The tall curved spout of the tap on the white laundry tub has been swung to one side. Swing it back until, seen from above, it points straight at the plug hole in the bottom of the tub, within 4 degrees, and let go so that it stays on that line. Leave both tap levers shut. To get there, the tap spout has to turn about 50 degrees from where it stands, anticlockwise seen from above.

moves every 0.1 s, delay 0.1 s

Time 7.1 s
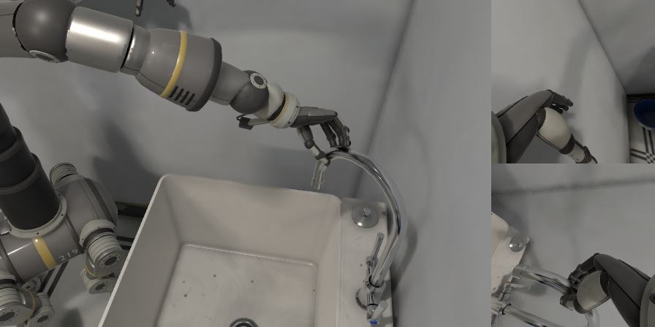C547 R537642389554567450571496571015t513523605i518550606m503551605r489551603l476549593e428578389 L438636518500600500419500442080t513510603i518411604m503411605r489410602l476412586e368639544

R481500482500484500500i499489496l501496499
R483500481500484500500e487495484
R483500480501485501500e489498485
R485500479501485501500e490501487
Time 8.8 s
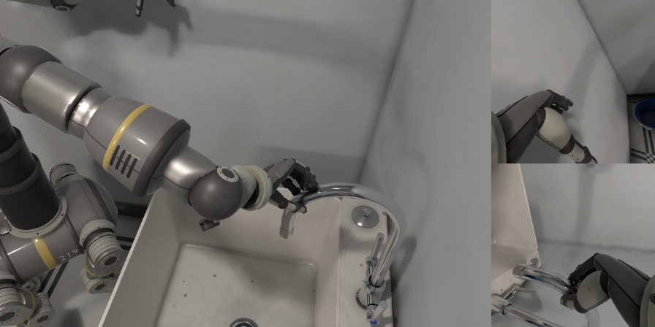C547 R522642364574567495511496599015t513523605i518549606m503550605r490551603l476549593e423590376 L438636518500600500419500442080t513510603i518411604m503411605r489410602l476412586e368639544

R498500500t499500500i500500501m500500501r500500501l500500501
R498499500t500499500i500501500m500501500r500501500l500501500
R498498500
R497497501t501500500i500500499m500501499r500501499l500502500
R495494501i500501499m500501499r500501500l500502500
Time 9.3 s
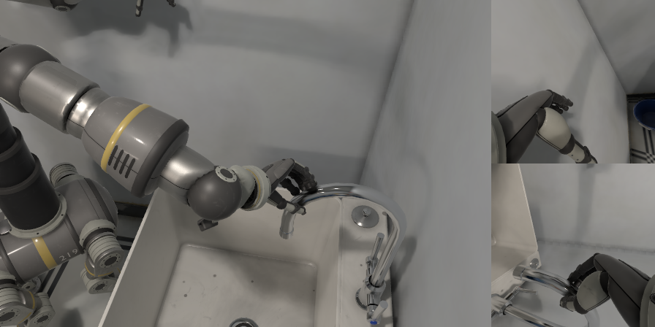C547 R521642364574567495511496599019t512520605i518551607m503552605r490552603l476550593e422589375 L438636518500600500419500442080t513510603i518411604m503411605r489410602l476412586e368639544

R490489502t501497499i500505499m500505499r500505500l501505500
R485485502t500495499i500511499m500509500r500509500l500508499
R480481502t500492499i500513499m500511501r500509500l501511499
R476478502t500491500i500512500m500511501r500510500l500511500e481462498
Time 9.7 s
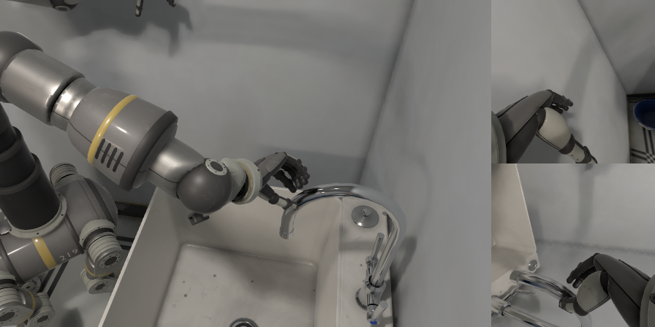C547 R516637365574567495511496599031t513516605i518559606m503559605r490559603l476557592e416579372 L438636518500600500419500442080t513510603i518411604m503411605r489410602l476412586e368639544

R474476502t500491500i500510500m500511500r500511500l500512500e480461501
R473475502t500491500i500509500m500511500r500512500l501512500e478465501
R473476502t500490500i500510500m500511500r500512499l501511498
R475477502t500489500i500510500m500511500r500511499l501509497
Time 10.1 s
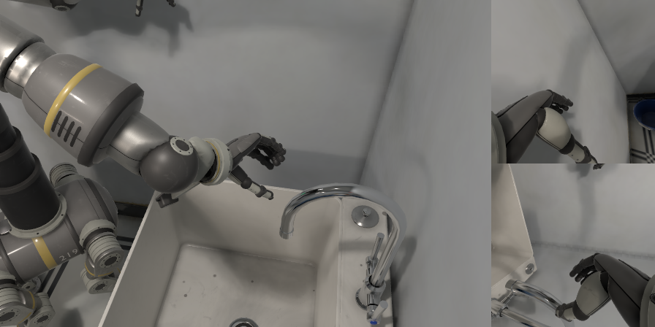C547 R505627365574567495511496599056t512505605i518573605m503573605r490573603l477573592e407563372 L438636519500600500419500442080t513510603i518411604m503411605r489410602l476412586e368639544

R481483501t500489499i500510500m500511500r500511500l500510496
R488490501r500508500
R496496500t500497500i500504500
R500498500l500502499
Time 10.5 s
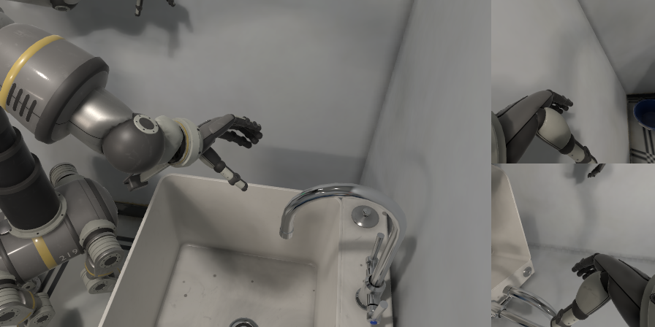C547 R498621366574567495511496599079t512493604i518584605m503585605r490585602l477584588e401557373 L438636518500600500419500442080t513510603i518411604m503411605r489410602l476412586e368639544

hold
hold
R500500500
hold
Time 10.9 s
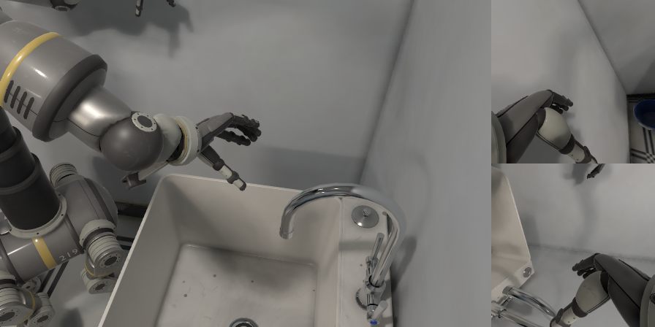C547 R498620366574567495511496599080t512493604i518585605m503585605r490586602l477585587e401557373 L438636518500600500419500442080t513510603i518411604m503411605r489410602l476412586e368639544

hold
hold
hold
hold
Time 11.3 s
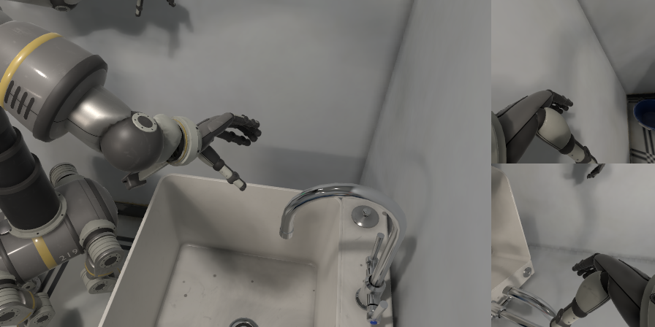C547 R498620366574567495511496599080t512493604i518585605m503585605r490586602l477585587e402557373 L438636518500600500419500442080t513510603i518411604m503411605r489410602l476412586e368639544

hold
hold
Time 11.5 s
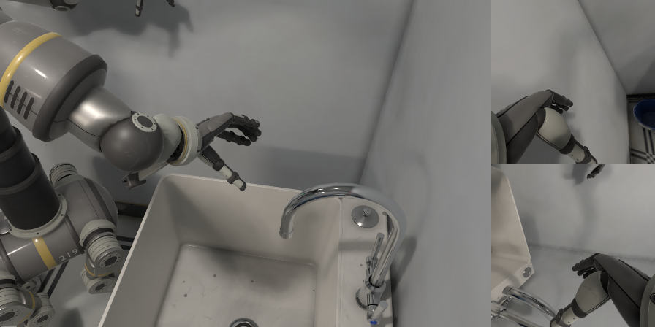C547 R498620366574567495511496599080t512493604i518585605m503585605r490586602l477585587e402557373 L438636518500600500419500442080t513510603i518411604m503411605r489410602l476412586e368639544

hold
hold
hold
hold
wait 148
done
